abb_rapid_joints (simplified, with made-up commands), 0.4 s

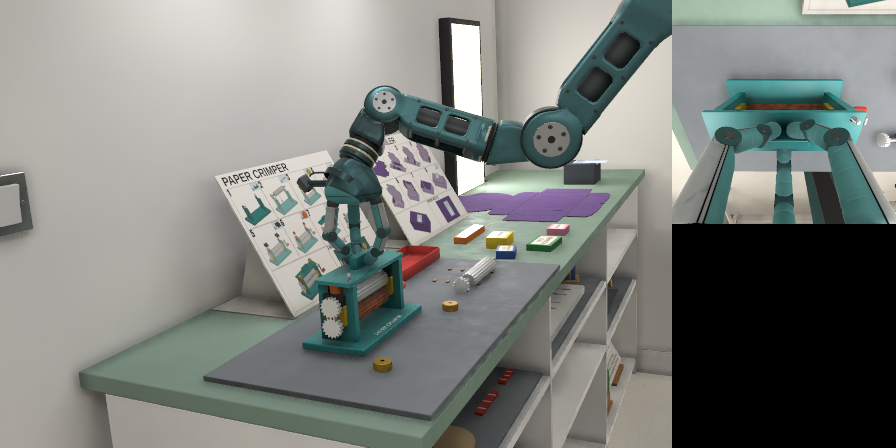R joints 11 31 79 27 -80 138, 594 -51 998, 0 0 -100, -83 -55 0, 14, tips 0 -13 150, 11 6 150, -17 10 152. Torso joints 812. Base. Camera 560 1089 1277, 6 -98 -19, -100 -4 -7
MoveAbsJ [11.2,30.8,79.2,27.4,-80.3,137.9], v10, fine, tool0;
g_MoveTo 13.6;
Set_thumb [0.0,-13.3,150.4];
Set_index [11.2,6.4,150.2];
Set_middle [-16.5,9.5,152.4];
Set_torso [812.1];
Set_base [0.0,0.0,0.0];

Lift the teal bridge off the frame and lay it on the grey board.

MoveAbsJ [11.2,31.4,81.6,27.2,-82.9,139.3], v40, fine, tool0;
g_MoveTo 0.0;
Set_thumb [0.0,-8.0,147.9];
Set_index [3.0,1.5,145.8];
Set_middle [-2.1,1.3,144.7];
